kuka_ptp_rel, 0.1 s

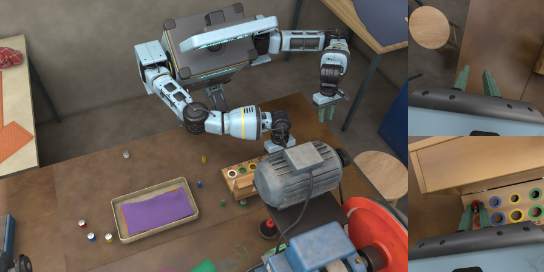R joints 126 -8 -86 60 74 -88 68, 612 95 54, 26 0 -97, 0 -100 0, 15. L joints 129 70 -80 116 86 -91 45, 511 361 112, 27 1 -96, 0 -100 0, 32. Torso joints 262. Base. Camera 1249 -464 1239, -58 22 -78, 37 93 -1

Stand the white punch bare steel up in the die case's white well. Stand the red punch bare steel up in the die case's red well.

R: PTP_REL {A1 -0.12, A2 -0.06, A3 -0.06, A4 -0.04, A5 -0.09, A6 0.08, A7 0.04}
R: GRIP(0.5)
